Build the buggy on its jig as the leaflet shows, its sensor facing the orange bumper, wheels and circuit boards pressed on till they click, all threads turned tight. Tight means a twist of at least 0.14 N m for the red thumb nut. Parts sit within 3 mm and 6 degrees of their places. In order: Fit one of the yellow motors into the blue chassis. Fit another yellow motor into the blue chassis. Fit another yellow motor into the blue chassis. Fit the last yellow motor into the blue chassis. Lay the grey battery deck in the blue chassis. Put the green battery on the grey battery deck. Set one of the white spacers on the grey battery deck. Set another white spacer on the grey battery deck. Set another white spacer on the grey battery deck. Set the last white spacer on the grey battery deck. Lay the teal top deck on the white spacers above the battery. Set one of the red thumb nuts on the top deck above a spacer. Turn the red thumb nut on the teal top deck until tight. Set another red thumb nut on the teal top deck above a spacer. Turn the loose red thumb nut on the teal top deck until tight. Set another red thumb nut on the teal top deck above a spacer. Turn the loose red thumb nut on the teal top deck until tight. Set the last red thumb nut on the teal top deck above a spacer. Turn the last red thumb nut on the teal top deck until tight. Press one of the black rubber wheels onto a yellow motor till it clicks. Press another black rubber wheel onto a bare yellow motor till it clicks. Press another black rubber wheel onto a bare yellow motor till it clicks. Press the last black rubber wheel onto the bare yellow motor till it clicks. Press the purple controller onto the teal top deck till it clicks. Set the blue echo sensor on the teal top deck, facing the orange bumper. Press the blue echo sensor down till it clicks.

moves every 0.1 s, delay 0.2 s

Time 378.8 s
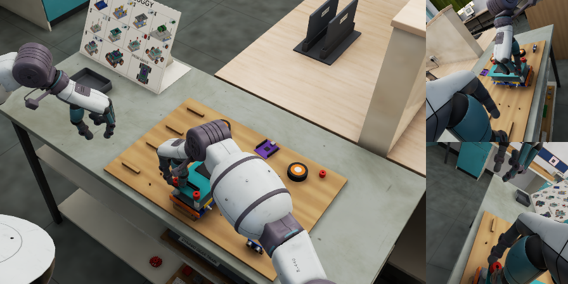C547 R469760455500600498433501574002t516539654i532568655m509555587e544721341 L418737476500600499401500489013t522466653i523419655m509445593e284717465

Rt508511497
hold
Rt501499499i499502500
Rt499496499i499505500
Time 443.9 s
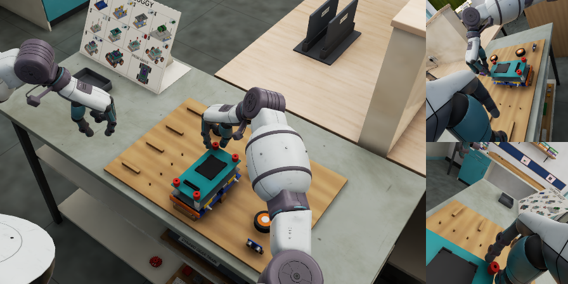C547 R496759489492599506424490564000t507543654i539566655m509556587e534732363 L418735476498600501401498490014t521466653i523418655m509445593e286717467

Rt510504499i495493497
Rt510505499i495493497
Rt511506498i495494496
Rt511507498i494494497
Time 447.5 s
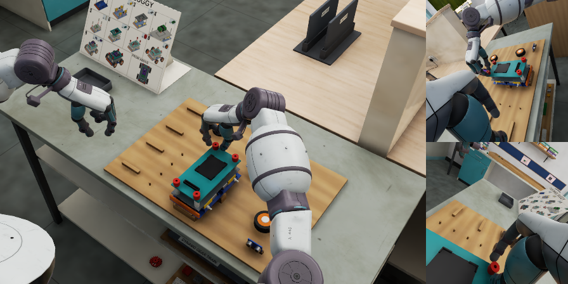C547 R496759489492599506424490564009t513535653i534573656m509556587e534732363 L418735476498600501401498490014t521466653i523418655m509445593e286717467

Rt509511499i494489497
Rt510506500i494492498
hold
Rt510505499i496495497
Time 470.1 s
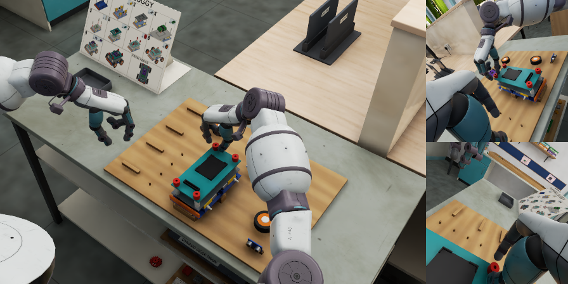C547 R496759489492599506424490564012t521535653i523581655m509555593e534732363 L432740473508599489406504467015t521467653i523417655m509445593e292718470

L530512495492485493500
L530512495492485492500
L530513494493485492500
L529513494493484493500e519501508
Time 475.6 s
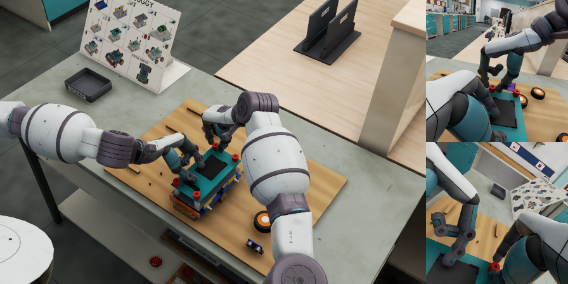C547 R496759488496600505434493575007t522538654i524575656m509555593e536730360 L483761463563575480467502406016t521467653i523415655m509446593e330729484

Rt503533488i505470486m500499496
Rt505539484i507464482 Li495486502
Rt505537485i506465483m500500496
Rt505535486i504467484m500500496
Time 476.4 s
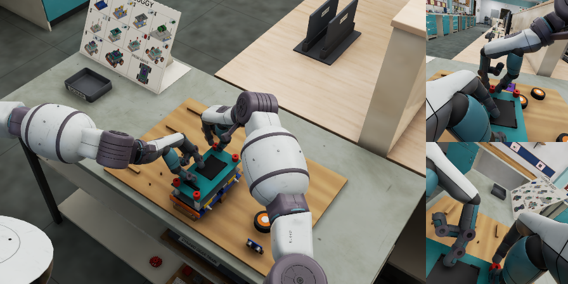C547 R496759488496600505434493575003t521540653i525572655m509554585e536730360 L483761463563575480467502406016t520467653i523416656m509446593e330729484

Lt501500500
R502502504500503500500m500501497
R502502503500509500500 Li496488501
R503502503500514501500e506491489 Lt500501500
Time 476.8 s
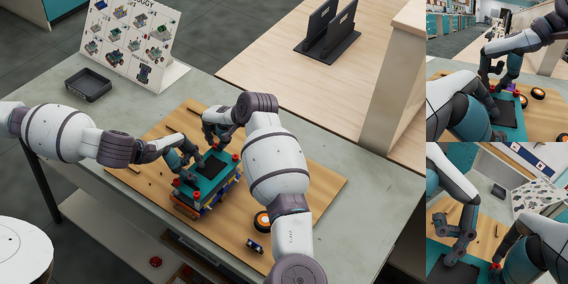C547 R496759488496600505434493575003t521540653i525572655m509554581e536730360 L483761463563575480467502406015t521467653i523416655m509446593e330729484

R503502503500516501500
R504502503500517500500
R504502503500518500500 Li496489501
R504502503500518500500t509537484i506466483m500501499
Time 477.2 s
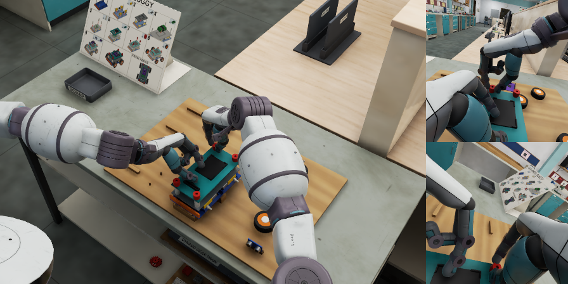C547 R496760488496600505449493586002t519540653i525571655m509555579e538728356 L483761463563575480467502406016t522467653i523416655m509446593e330730484

R504502502500517500500
R505502502500517499500e502486493 Lt499500500i496489502
R505502502500518500500t513537484e501485495
R504502501500518500500e501486494 Lt499500500i496489502
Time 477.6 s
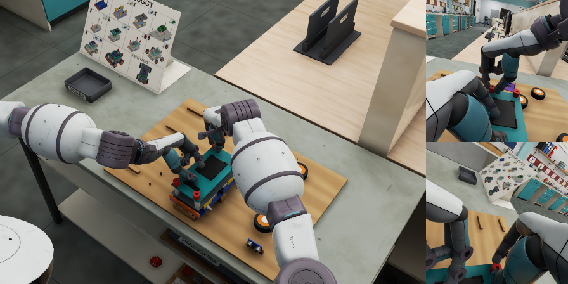C547 R496760488498600506472494596003t517541652i525572655m509556578e539724353 L483761463563575480467502406016t522467653i523416654m509446593e330730484

R504502501500517500500
R504502501500517499500
R504502501500518499500
R504502501500518499500t515536484
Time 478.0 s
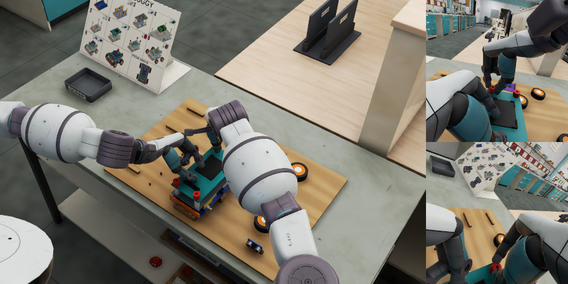C547 R496760488499600507499493600002t516541652i525571655m509556578e539717352 L483761463563575480467502406015t521467653i523417655m509446593e330729484

R504502500500518500500e497490503
R504502500499516500500t517536485i506467484e496488504 Lt500499500
hold
R504502500500504499500 Li496488501
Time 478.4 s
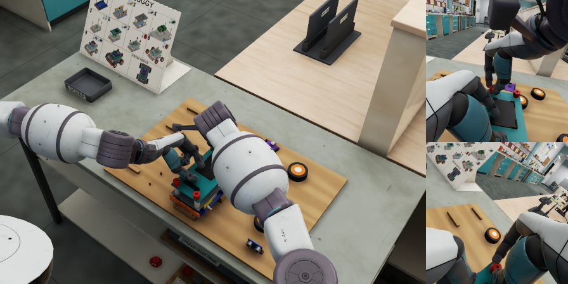C547 R496760488501600507522493597002t515542652i525572655m509556578e538714353 L483761463563575480467502406015t521467653i523417655m509446593e330729484

Rt518536484
hold
R504502500499501500500 Lt500501500
hold
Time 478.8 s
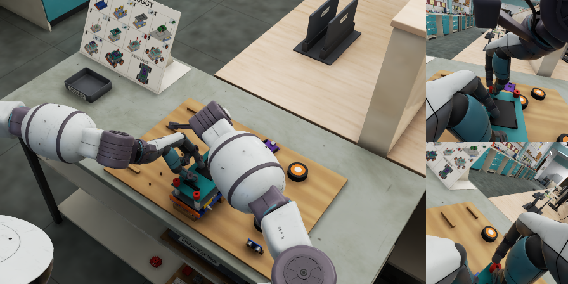C547 R496760488502600507525492597002t516542652i525572655m509556578e537713353 L484761463563575480467502406014t521466653i523417655m509446593e330729484

Rt519536484
hold
Li496488501
hold
Rt520537484
hold
R501502501500500500500
hold
Li496488501
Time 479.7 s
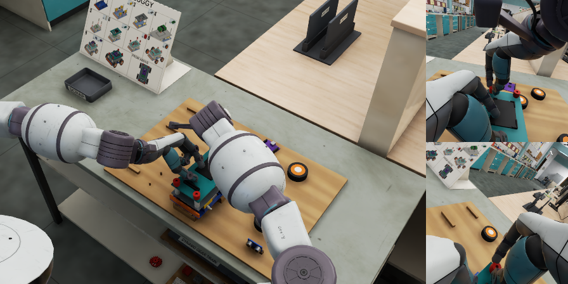C547 R496760488502600507524493597002t517542652i525572655m509556578e537713353 L484761463563575480467502406015t521467653i523417655m509446593e330729484

hold
R501502502500500500500t519537483i506467484
hold
Li496488501
hold
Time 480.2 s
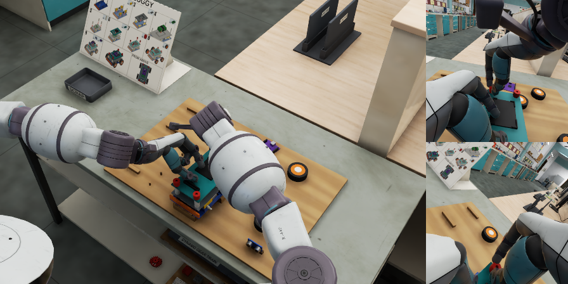C547 R496760488502600508523492597003t519541652i524572655m509556578e538713353 L484761463563575480467502406015t521467653i523417655m509446593e330729484

Rt515533487i505472488
R502502501499502500500t507514496i502488496
R503502500t500499500i499500500 Li496488501
R502502501499502501500i499500500
R503502501t500499500i499500500
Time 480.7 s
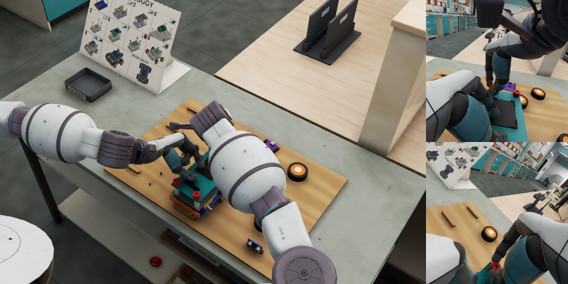C547 R496759488502600507524493597004t521541653i525573655m509556578e538713353 L484761463563575480467502406015t522467653i523417655m509446593e330729484

Rt501499500i500500499
Rt501498500i500501499
Rt501494500i499505499m500500502
Rt501495500i499507499m500500505
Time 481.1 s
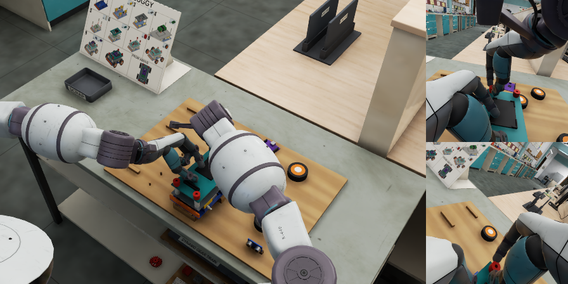C547 R497759488501600507525493597007t520538653i524575655m509556578e537713353 L484761463563575480467502406015t522467653i523417654m509446593e330729484

Rt501498500m500498510 Lt499501500
Ri499503500m500499506
Ri500500501m500497506 Li496489502
Rt501500501m500499505
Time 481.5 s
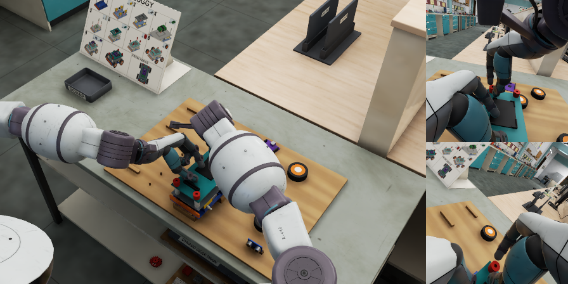C547 R497759488501600507525493597013t521535653i523582654m509555585e538713353 L484761463563575480467502406015t522467653i523417654m509446593e330729484

hold
hold
Rm499501502
Rt501499500 Lt500499500
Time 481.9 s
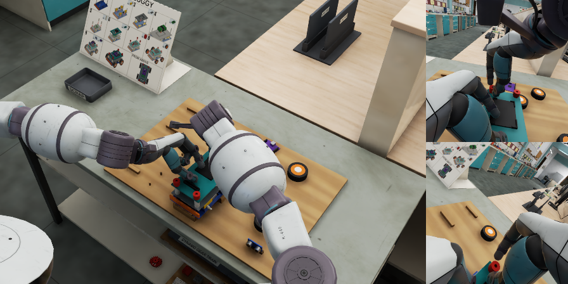C547 R497759488501600507525493597012t521536653i523582655m509553591e538713353 L484761463563575480467502406015t521467653i523417655m509446593e330729484

R501503502
R501504502t501498500
R502504502 Li496489501
hold
Rt500498501
hold
R501502501t499498501
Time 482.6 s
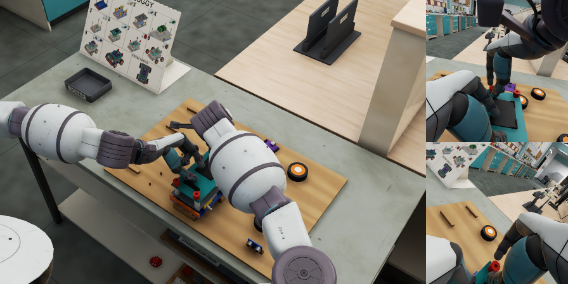C547 R497760488501600507525493597012t522536653i523582655m508554592e538713353 L484761463563575480467503406015t521466653i523417655m509446593e330729484

R501498501t499497500
R501491502t499495500i500502500
R501481502t499491500i499505500 Lt500501500
R504477502499500499500t500492500i499508500e497486500
R513479501499500496500t500491500i498510500e498484497
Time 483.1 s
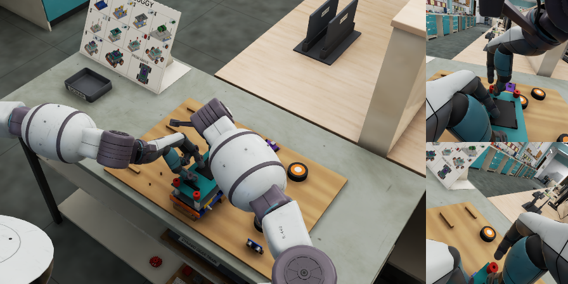C547 R497757488501600507525493597016t521532654i523583655m508554593e537712353 L484761463563575480467502406014t521466653i523417655m509446593e330729484

R524488500498499493500t500491500i498511500e499487496
R539502499497498489500t500490500i499511500e501493495
R550511498496497486500t500489500i500511500
R557519497495497484500t500491500i500509500
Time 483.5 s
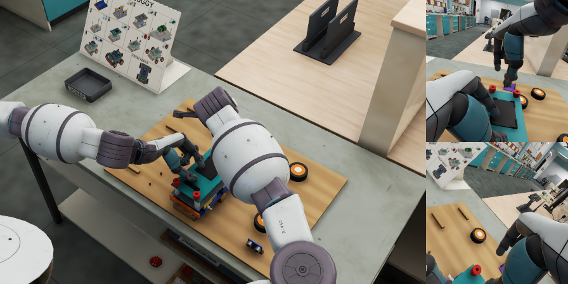C547 R504749487509600505524493597033t521521654i521595655m508554593e537707352 L484761463563575480467502406015t521467653i523417655m509446593e330730484

R559520497495497483500e504502492
R560522497495497482500e503501494
R560522496495497482500e504503492 Lt500499500
R558523496495497483500e504505493 Li496489500
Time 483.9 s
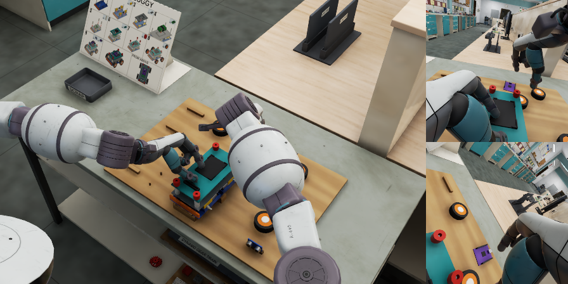C547 R528755485531595499518495598048t521511654i521605655m508554593e538707349 L484761463563575480467502406015t521467653i523417655m509446593e330729484

R552524497496497485500e504507494
R541524499497498488500e503508496
R527528499498499491500e503512498 Lt499500500
R514531500499499495500e502513502 Li496489502
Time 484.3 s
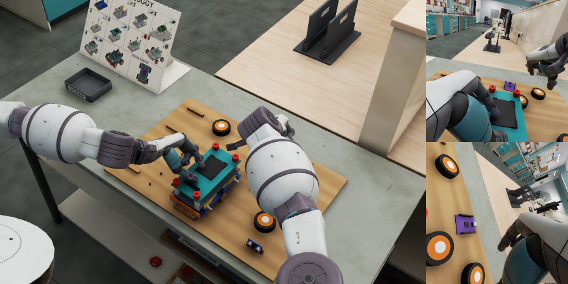C547 R552763483552585495513498599049t521511654i521605655m508554593e540709347 L484761463563575480467502406015t522467653i523416654m509446593e330730484

R506531501e502513501 Lt499501500i496490502
R502523502e501508501
R500516501e501507501
hold
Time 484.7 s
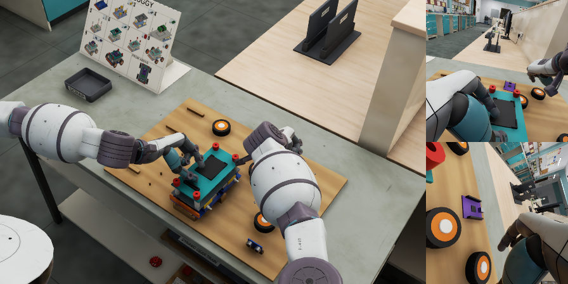C547 R557774482557582495512498599049t521511654i521605655m508554593e541714347 L484761463563575480467502406015t522467653i523417654m509446593e330729484

Lt499501500
hold
hold
R502508501
R503513501 Li496490502
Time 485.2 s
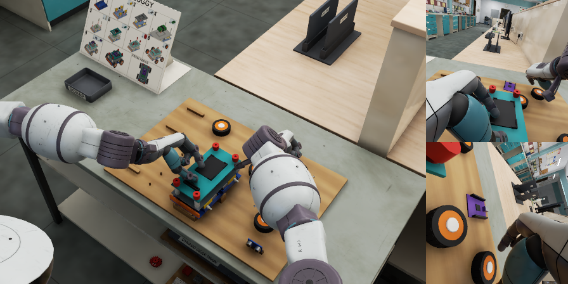C547 R557776482557582495512498599049t521511654i521605655m508554593e541716347 L484761463563575480467502406015t522467653i523417654m509446593e330729484

R502516501
R501514501 Lt499500500
R501509501
hold
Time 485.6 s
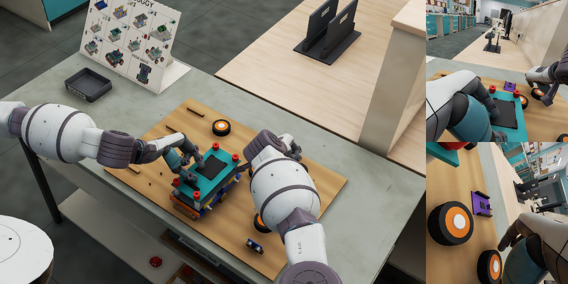C547 R557780482557582495512498599049t521511654i521605655m508554593e541718347 L484761463563575480467502406015t521467653i523417655m509446593e330729484

Lt500499500i496489501
hold
Rt500504500i500497500
Rt500508500i500494500
Rt500510500i500491500
Rt500510500i500490500
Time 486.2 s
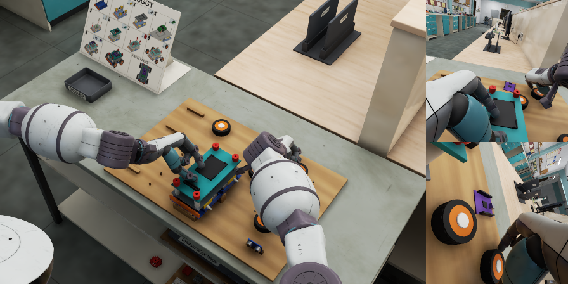C547 R557781482557582495512498599046t521512654i521604655m508554593e541719347 L484761463563575480467503406014t521467653i523417655m509446593e330729484

Rt500510500i501489500
Rt501506499i501492499m500500499
Rt502519496i503480496m501500497
Rt503531492i505468492m501500496
Rt502533492i504468492m500500496 Li496488501
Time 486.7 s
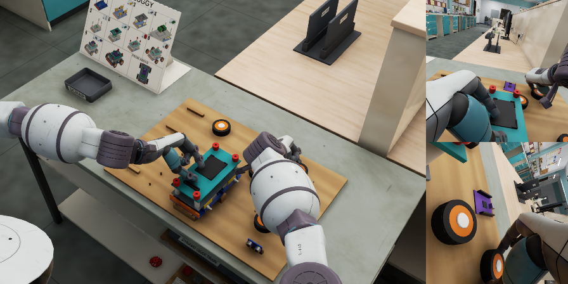C547 R557781482557582495512498599034t521520654i522596655m508554592e541719347 L484761463563575480467503406014t521466653i523417655m509446593e330729484

Rt503537490i505464490m500500496
Rt503536491m500500496
Rm500500496 Lt500501500
Rm500500496
